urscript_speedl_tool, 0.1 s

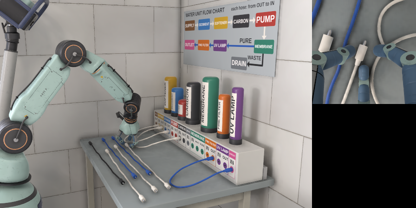R -141 495 1510, -14 87 48, 96 1 27, 33, tips 0 -23 146, 22 12 147, -22 12 147. Base. Camera 523, 0 20 98, 100 0 0

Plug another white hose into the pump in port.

speedl(in_tool([-0.026, 0.002, 0.045, 0.00, 0.00, 0.00]), a=5)
rq_move(211)
set_thumb([0.000, 0.014, 0.000])
set_index([-0.011, -0.006, 0.000])
set_middle([0.011, -0.007, 0.000])
set_base([0.000, 0.000, 0.00])
